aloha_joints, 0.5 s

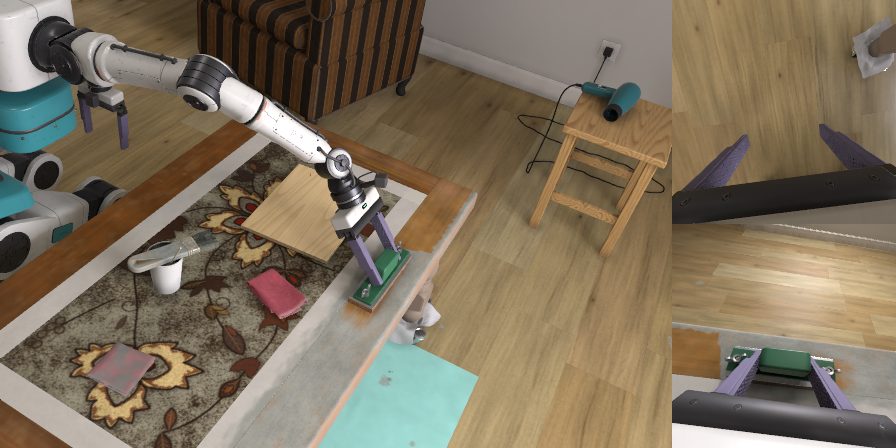R joints 2 102 -58 58 94 -31 70, 189 -923 550, -1 -62 -79, -100 2 0, 79. L joints 32 17 -62 98 36 -98 62, 368 58 374, 0 0 -100, 0 -100 0, 128. Torso joints 35. Base. Camera -805 -1209 1528, 70 29 -65, 48 -87 12
[0.553, 0.302, -1.079, 1.706, 0.628, -1.706, 1.080, 1.00, 0.040, 1.787, -1.020, 1.007, 1.639, -0.533, 1.214, 0.62, 0.035, 0.000, 0.000, 0.000]

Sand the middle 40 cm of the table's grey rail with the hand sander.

[0.556, 0.298, -1.079, 1.702, 0.629, -1.711, 1.081, 1.00, 0.072, 1.823, -1.259, 1.062, 1.861, -0.369, 1.101, 0.54, 0.034, 0.000, 0.000, -0.001]
